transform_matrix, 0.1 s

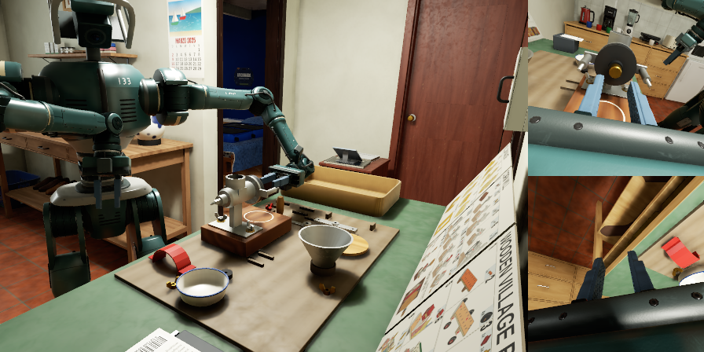R 259 -27 126, 34 -12 -93, 33 94 0, 33. L 346 409 150, 38 -92 -1, -92 -38 2, 34. Base. Camera 1195 -142 450, -82 51 -27, 53 85 3
right matrix: -0.881 0.328 0.341 0.259 0.305 0.945 -0.118 -0.027 -0.361 0.000 -0.932 0.126; gripper: 0.033
left matrix: 0.023 -0.924 0.381 0.346 0.001 -0.381 -0.924 0.409 1.000 0.021 -0.008 0.150; gripper: 0.034
base: 0.000 0.000 0.000

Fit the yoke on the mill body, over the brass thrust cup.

right matrix: -0.881 0.328 0.341 0.259 0.305 0.945 -0.120 -0.027 -0.361 -0.001 -0.932 0.126
left matrix: 0.040 -0.922 0.385 0.345 -0.004 -0.385 -0.923 0.415 0.999 0.035 -0.019 0.149
